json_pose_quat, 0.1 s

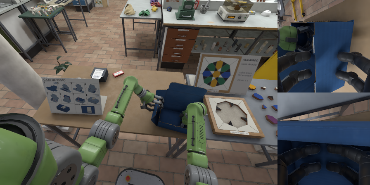R 529 -208 3, 21 -2 -98, -98 3 -21, 11, tips 18 -13 131, 18 13 131, -18 11 131, -18 -13 130. L 533 -15 115, -4 -71 -71, 5 70 -71, 44, tips 19 30 131, 18 -30 131, -18 -30 131, -18 30 130. Base. Camera 103 18 796, 60 14 -79, 22 -97 0
{"right": {"position": [0.529, -0.208, 0.003], "rotation": [0.069, -0.691, 0.715, -0.081], "gripper": 0.011, "thumb": [0.018, -0.013, 0.131], "index": [0.018, 0.013, 0.131], "middle": [-0.018, 0.011, 0.131], "ring": [-0.018, -0.013, 0.130]}, "left": {"position": [0.533, -0.015, 0.115], "rotation": [0.007, -0.028, -0.923, 0.383], "gripper": 0.044, "thumb": [0.019, 0.030, 0.131], "index": [0.018, -0.030, 0.131], "middle": [-0.018, -0.030, 0.131], "ring": [-0.018, 0.030, 0.130]}, "base": [0.000, 0.000, 0.000]}

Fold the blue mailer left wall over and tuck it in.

{"right": {"position": [0.527, -0.208, -0.007], "rotation": [0.066, -0.688, 0.717, -0.084], "gripper": 0.010, "index": [0.018, 0.014, 0.130], "middle": [-0.018, 0.021, 0.137]}, "left": {"position": [0.534, -0.021, 0.118], "rotation": [0.008, -0.027, -0.920, 0.391], "gripper": 0.043, "thumb": [0.019, 0.029, 0.131], "ring": [-0.018, 0.030, 0.131]}}
